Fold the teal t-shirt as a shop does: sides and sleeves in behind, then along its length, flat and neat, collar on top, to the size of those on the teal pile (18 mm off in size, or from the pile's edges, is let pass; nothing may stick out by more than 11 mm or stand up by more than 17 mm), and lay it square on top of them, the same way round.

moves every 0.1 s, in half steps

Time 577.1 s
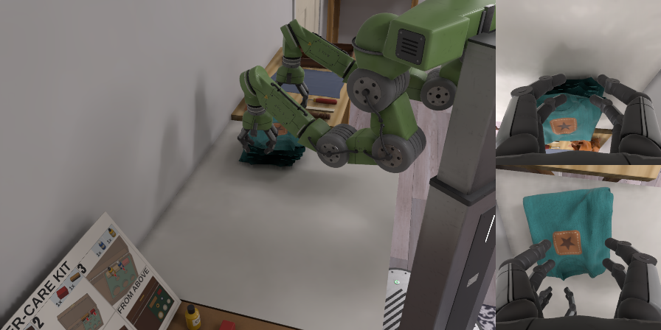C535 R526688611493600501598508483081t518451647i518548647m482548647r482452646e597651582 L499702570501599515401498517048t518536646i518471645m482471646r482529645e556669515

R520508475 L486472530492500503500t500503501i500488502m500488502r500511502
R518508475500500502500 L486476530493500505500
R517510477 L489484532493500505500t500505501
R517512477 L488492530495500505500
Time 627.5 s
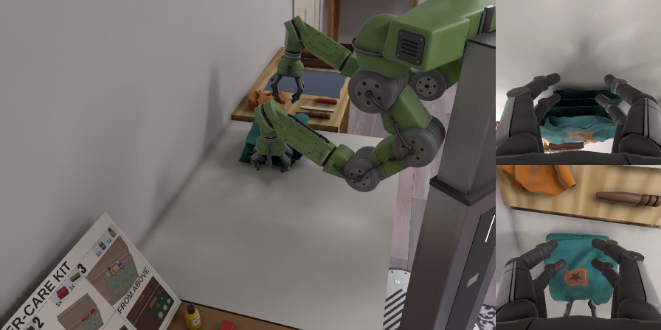C535 R526693639486599502598514483047t518463647i518526647m482527647r482473647e596651596 L510717564502593537401496516063t518545646i518466646m482464647r482536647e572680502

R505508521503500504500t500512500i500495500m500495500r500505500 L504502499505500503500t500491500i500512500m500512500r500488500
R507510519503500504500t500513500i500495500m500494500r500505500 Lt500488500i500511500m500512500r500488500
R509510519501500504500t500504499i500495499m500494499r500505499e505504505 L504502499502500502500t500488500i500504500m500511500r500489500e502512498
R507512517501500504500t500513495i500477491m500477491r500523491e505498505 L504502501503500504500t500488500i500504500m500505500r500495500e504516497
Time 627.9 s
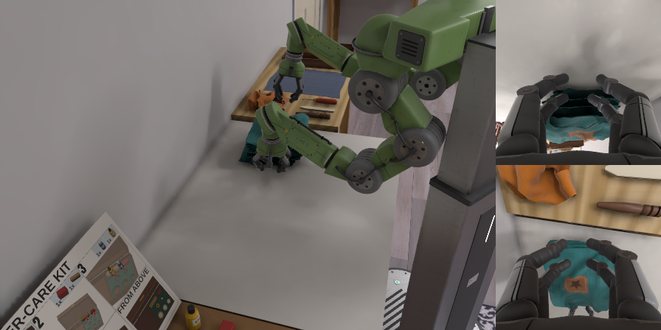C535 R526695644484599503597517484025t518478647i518519647m482519647r482480647e598653598 L511718564501592539401494516037t518532646i518478646m482477647r482522647e574682501

R502498500500500500500t500504500i500499500m500499500r500502500e498498502 L502498500500500500500t500488500i500504500m500505500r500496500e498500500
Rt500509498i500491497m500490497r500509497 Lt500497500i500502500m500502499
Rt500517494i500482491m500482491r500519491 Lt500498499i500506498m500508498r500492498
R504500497t500529484i500465476m500465476r500535476 Lt500499499i500507498r500493498
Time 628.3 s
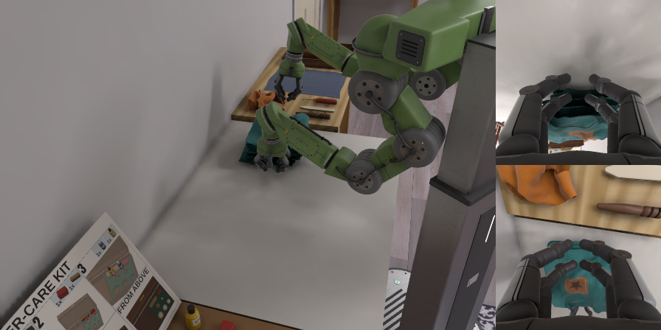C535 R526695644484599503597517484001t518489643i518505642m482506643r482493643e598652598 L511718564501592539401494516026t518524646i518481646m482482646r482518646e574682501

Rt500524487i500471480m500471479r500530479 Li500506499m500505499
Rt500492504i500515506m500512504r500489504 Li500504499m500503499r500497499
Rt500491504r500488505 Lt500491497i500512495m500511495r500489495
R502500500t500486504i500520506m500517505r500482505 Lt500497501i500494502m500494502r500506502
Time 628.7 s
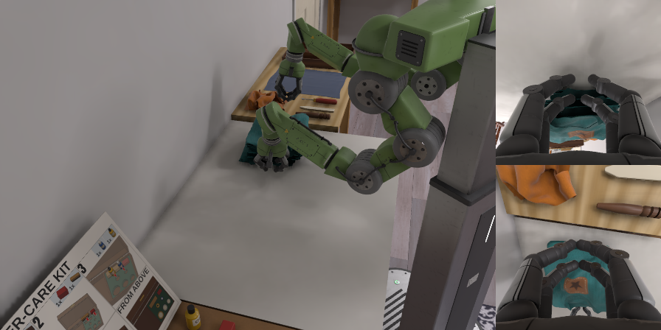C535 R526695644484599503597517484005t518488645i518509644m482510644r482490644e598653598 L511718564501592539401494516015t518520645i518489644m482489644r482511644e574682501

R503502504500500502500r500487503 L502500500t500500501i500497501m500497501r500503501
R503506506m500507501r500493501 Lt500502503i500489504m500489504r500511504
R503508508501500504500i500503500 L502500500t500501501
R503510510 L502500502500500498500
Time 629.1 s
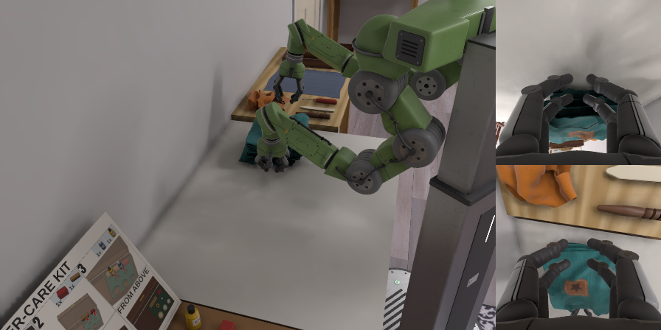C535 R526696645482598503597518484028t518478647i518522647m482522647r482478647e598654599 L511718564501592539401494516020t518519647i518483646m482483646r482517646e573682501

R505512509501500504500t500501500 L502500502
R503512510501500504500i500499500m500499500r500501500 L502502502
R503514510501500504500 L502502502500500498500
R503516510501500506500
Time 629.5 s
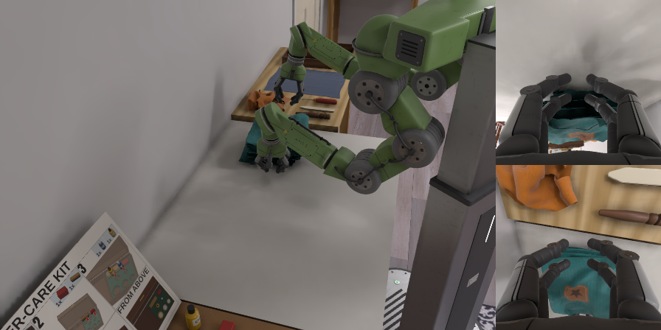C535 R527699647480598503596521484026t518479647i518521646m482522647r482479647e599656600 L511719565502592539401496516022t518519647i518481647m482481647r482519647e573682501

R503520508501500506500 L500500502498502498500
R503520508501500506500 L502502502
R503520506501500506500 L502502502500500498500
R504520501
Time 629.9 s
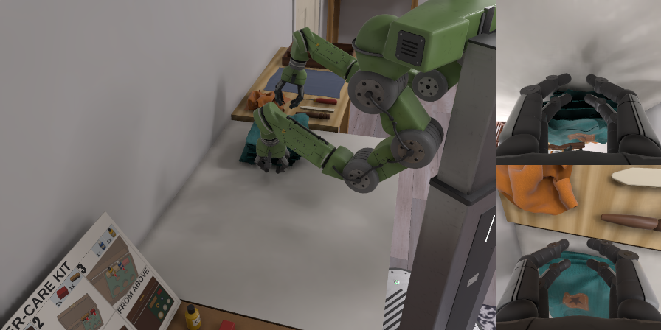C535 R527704649476597504596525484026t518479647i518521646m482521647r482479647e601659600 L511719565504592538401497517022t518519647i518481647m482481647r482519647e572682502

R504522499503500504500 L502500502500500498500
R502522498 L502502502
R502524498501500504500 L500502502500500498500
R502522498501500504500 L500502502
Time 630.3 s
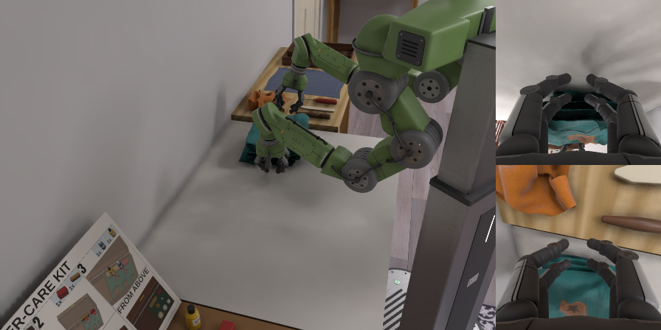C535 R527709649473596505595527484026t518479647i518521646m482521647r482479647e603663599 L511720566506592538401499517022t518519647i518481647m482481647r482519647e571681503

R502524498501500504500 L502500502498500498500
R502520498501500504500 L502500500
R502520498501500504500 L502500500500500498500
R501518496 L502502502
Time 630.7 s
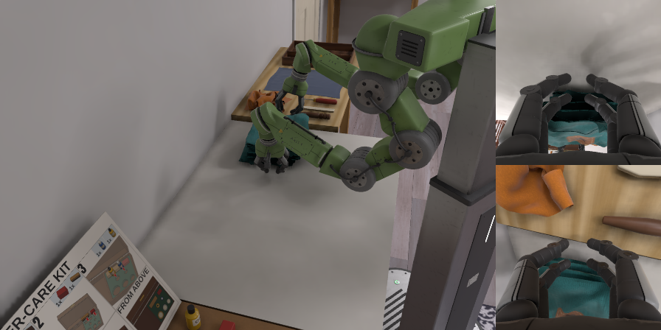C535 R526715649471596505594530484026t518479647i518521646m482521647r482479647e604666598 L511720566507593537401501517022t518519647i518481647m482481647r482519647e570681503

R501516496500500502500
R501514496 L502500500500502500500
R504510497500500502500 L502500500
R502506498
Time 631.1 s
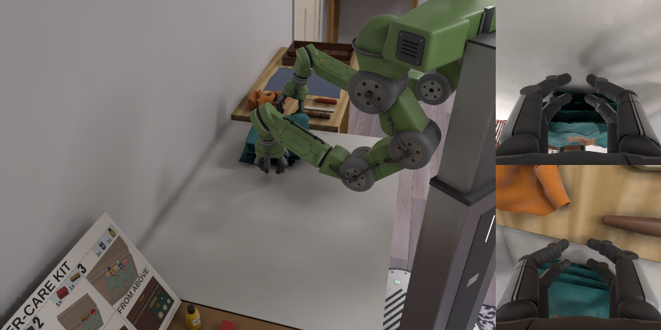C535 R526718648470595505594531484026t518479647i518521646m482521647r482479647e605668597 L511721566508593537402501518022t518519647i518481647m482481647r482519647e570681503

hold
R502498500
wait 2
R502498498 L502498500
R501498496 L502498502
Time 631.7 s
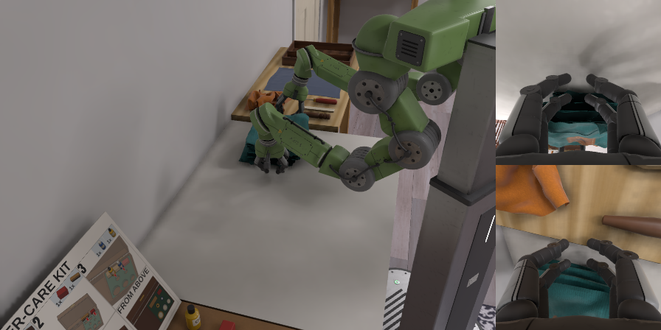C535 R526718648470595505594531484026t518479647i518521646m482521647r482479647e605668597 L511721567508593537402501518022t518519647i518481647m482481647r482519647e570681503

R501498494 L503498504
L503498504
R502498498
R501498496 L502498502
